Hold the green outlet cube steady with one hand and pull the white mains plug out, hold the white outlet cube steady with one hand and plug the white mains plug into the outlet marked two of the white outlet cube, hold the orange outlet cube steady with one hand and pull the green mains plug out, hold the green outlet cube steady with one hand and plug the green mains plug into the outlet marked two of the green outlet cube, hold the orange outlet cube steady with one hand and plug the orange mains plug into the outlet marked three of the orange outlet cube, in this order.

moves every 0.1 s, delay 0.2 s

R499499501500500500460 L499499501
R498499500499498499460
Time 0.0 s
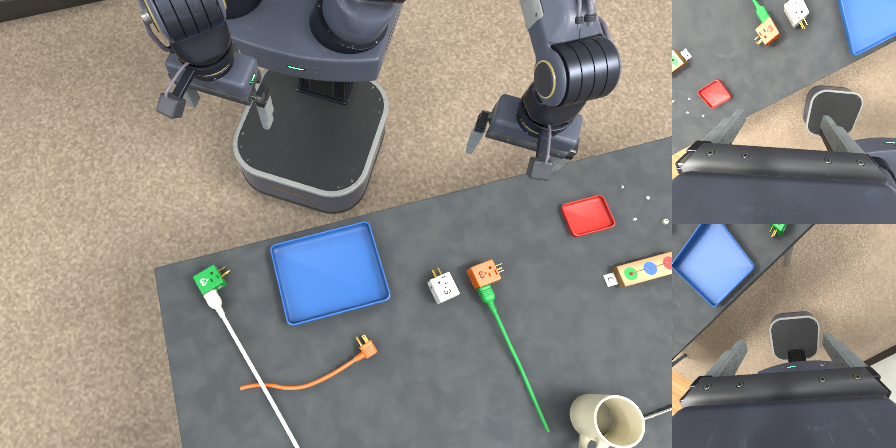C573 R461667344500600500405500532110e428604415 L568679328500600500405500532110e551601403

R495498499498496499460
R491496496497492497500
R487494492495487496460
R484493489494484495460
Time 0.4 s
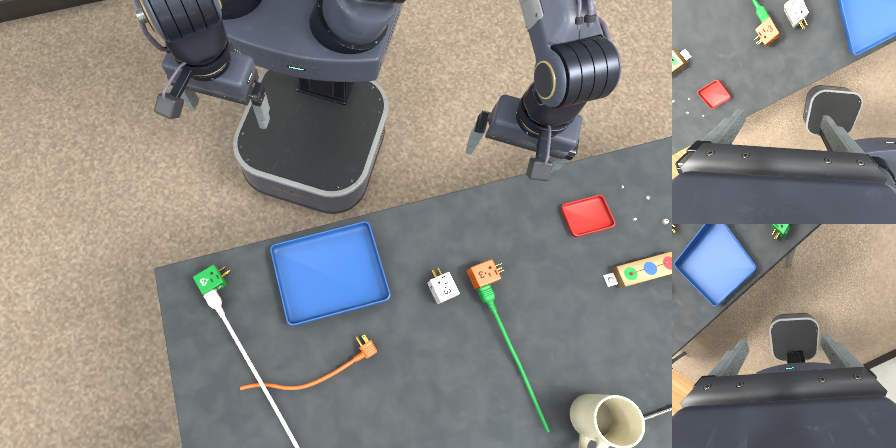C573 R460667343500600499405501530105e427604416 L568679328500600500405500532110e551601402

R484493489493483495472
R484492488493482495500
R483492489492482496500 L500499502500500500460
R482492488492483496500 L495500500499499500460
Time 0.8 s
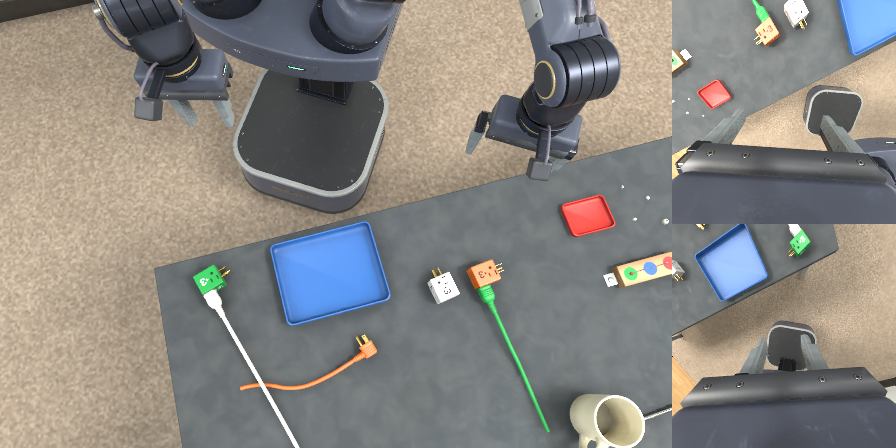C573 R453664338509599491401510505048e420603417 L568679328500600500405500532110e551601402

R483492489491483496500 L487502499499498499460
R483493489491483497500 L473506495498495499500
R483492489490483497500 L458510492497492498500
R483492488490483497500 L449512489497491498465
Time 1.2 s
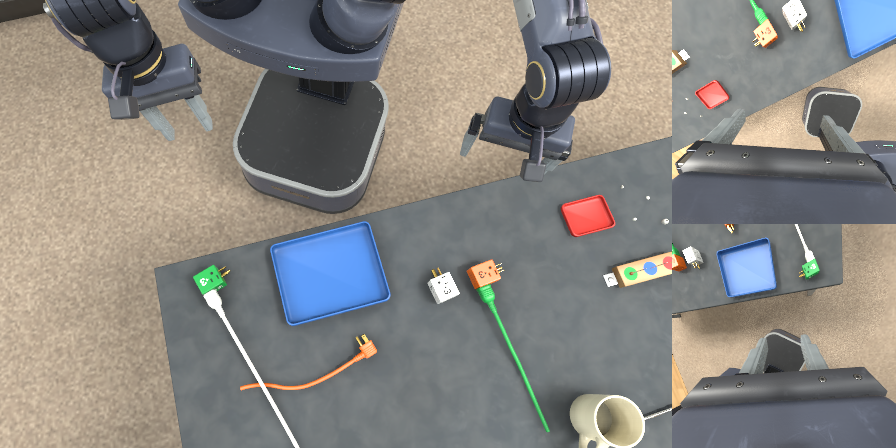C573 R446661333518597482403514478048e413603418 L565680328501600499405501530107e550601403

R483492489490483498500 L446513489497490498500
R483492488489483499500 L445513489496490499500
R483492489489484499500 L446513489495490499500
R483491489489484499500 L446513489496490499500
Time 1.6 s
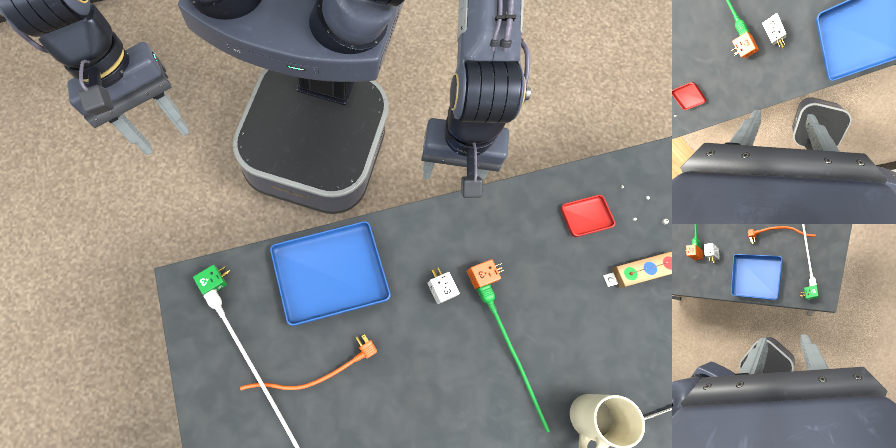C573 R439658328526593475412512453048e407604419 L544685323504600495401505517065e548601400

R483492489489484499500 L447513489496490499500
R484492489488485499500 L446513489496490499500
R484492489487485500500 L446513489496490499500
R483491489487485500500 L445513488495489499500
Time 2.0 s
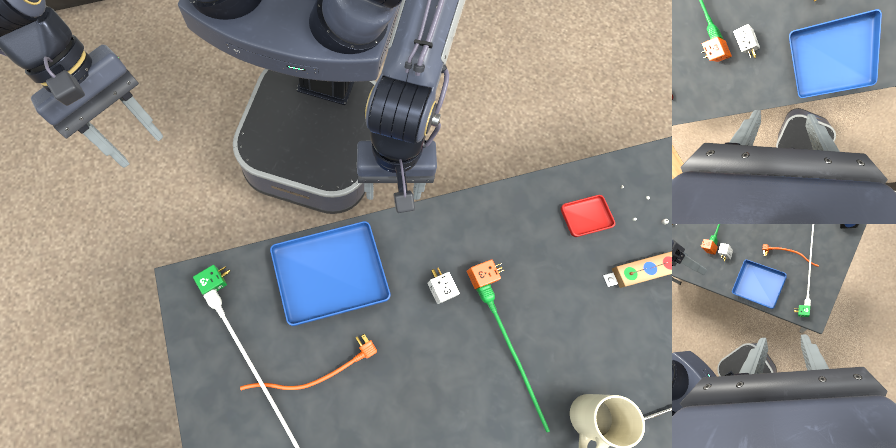C573 R432655323534588467426504433048e401606419 L522691318507599490400507502065e544602393

R483492489487485500500 L447513488495490499500
R483492488487485501500 L446513488495490500500
R483492489486486501500 L446513489495490500500
R484491489486487501500 L447513489495490500500
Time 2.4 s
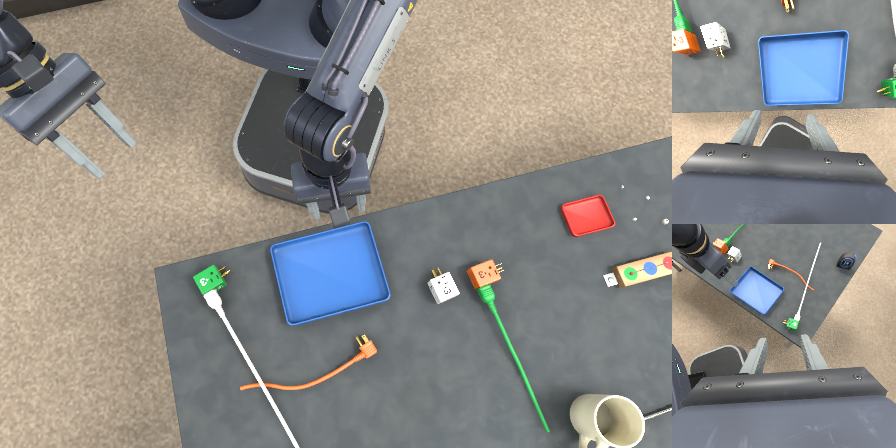C573 R425651317542581460443489419048e395608419 L498697313511598485401509487065e533605382

R484491489486487502500 L447513489495490500500
R484492489486487502500 L447513489495490500500
R484491489485487502500 L448513488495491500500
R483491489484488503500 L446513488495491500500
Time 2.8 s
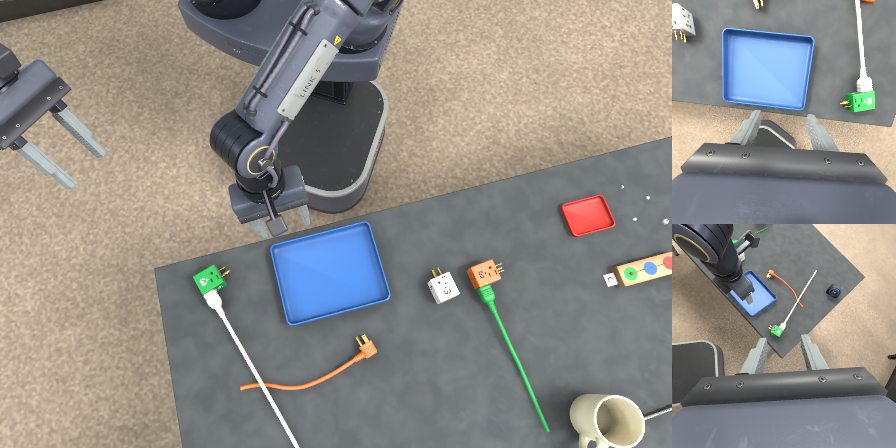C573 R418648312549574453460471413048e390612418 L476703308513597480404507471065e516610373

R484491489485489503500 L447513489495490501500
R484491489484489503500 L447514489494490501500
R484492489484489503500 L449515488494491501500
R486492491486490503500 L457517489495493501500
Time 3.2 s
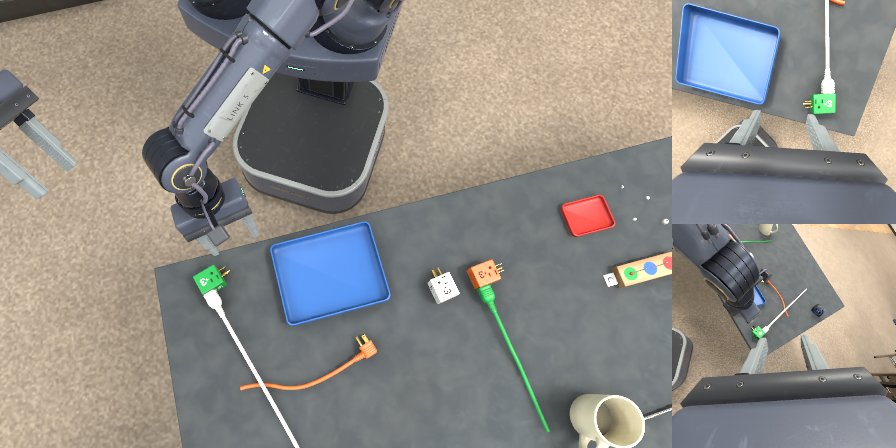C573 R412645308554566448475453415048e385616416 L456708304516596477409506459065e497619368

R490493493489492503500 L468519491496494501500
R493495495491495502500 L482517494
R496496497494497501500 L492513497499498500500
R498497499497499501500 L499508499
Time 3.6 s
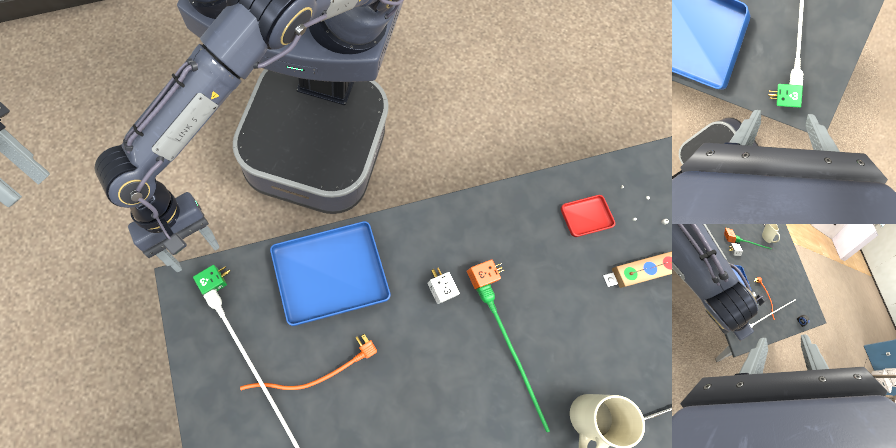C573 R405642303559557443491435424048e381621414 L436716299519594472415502448065e481632366

L501504500
hold
R502499501500500500500
hold
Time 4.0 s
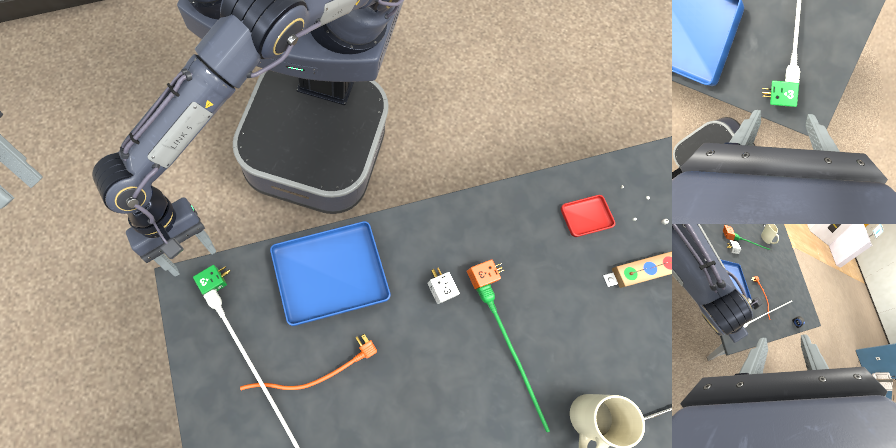C573 R404641303560556442493432427048e380622413 L435719298519594472415502447065e478636365

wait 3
R502499501 L502499501
hold
R503499502 L502499501
R502499502
hold
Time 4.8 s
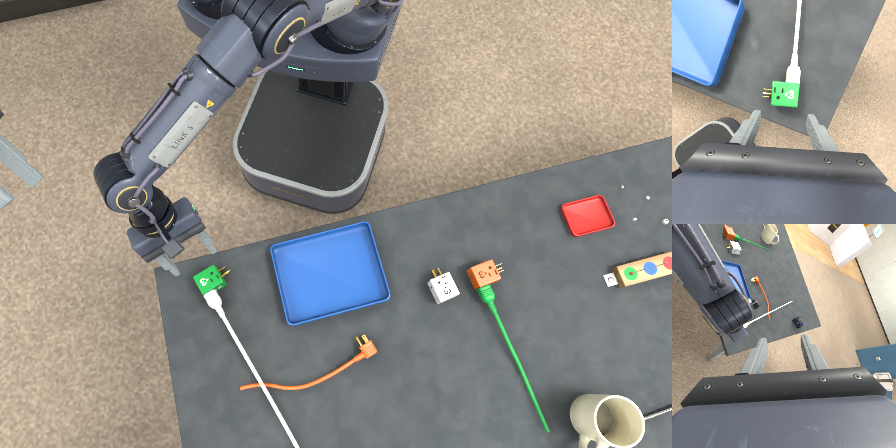C573 R404641303560555442493432427048e380622413 L435719298519594472415501447065e478636365

L501499501
L502502500
L504508498499500501500
L505515495e503509492
L506520493
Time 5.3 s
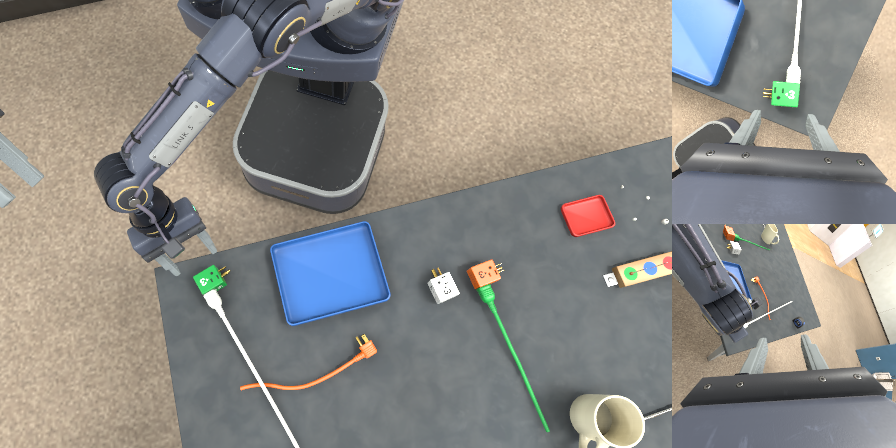C573 R404641303560555442492432427048e380622414 L435720298519594472415501447065e478636365

L506522493
L506520494
L504513496
L503508498
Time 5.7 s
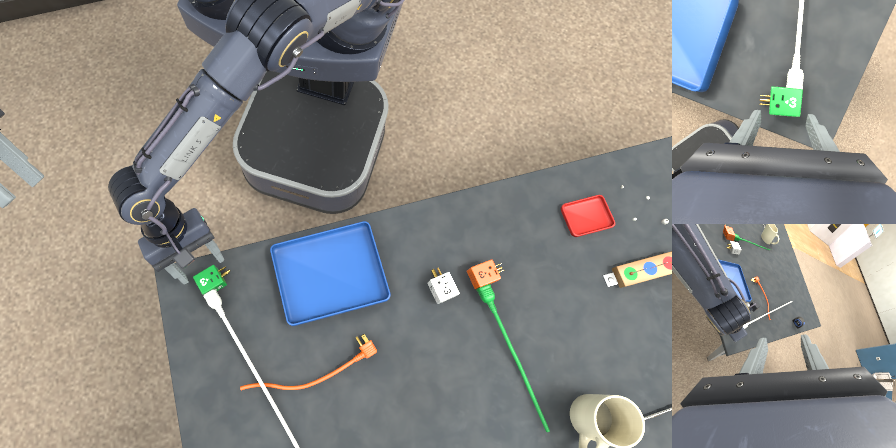C573 R404641303560555442492432427048e380622414 L437728295519594472415501447065e479640362

L502504499
hold
hold
L501499501500501501460
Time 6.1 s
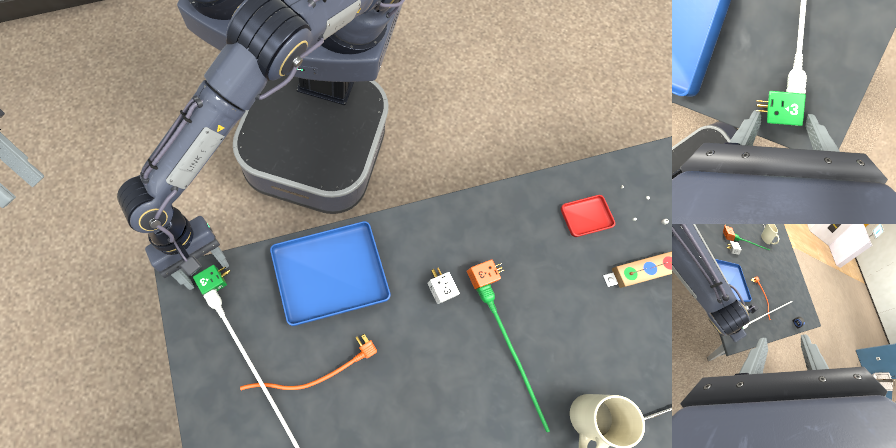C573 R404641303560555442492432427048e380622414 L438732294518594471415501447065e478643360

L501499501500501501460
L501499501500500500460
hold
hold
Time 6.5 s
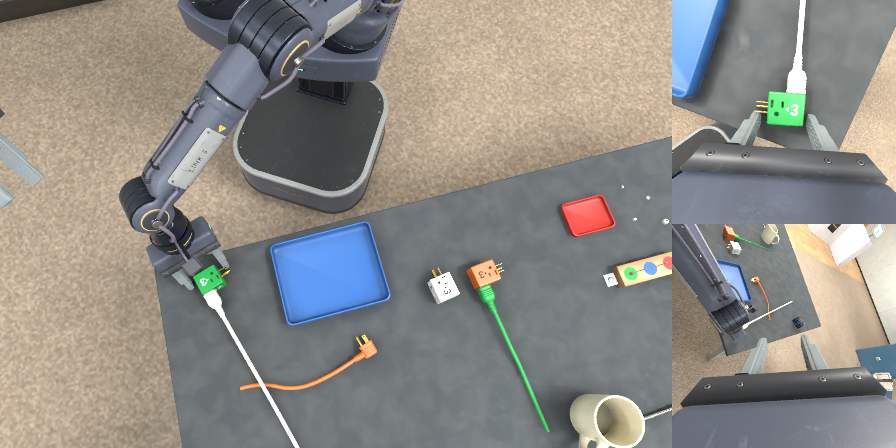C573 R404641303560555442492432427048e380622414 L438732294518594471415500448065e479642360

L501499501500500500460
L501499501500500500490
L501499501500500500490
L501499501499500500490
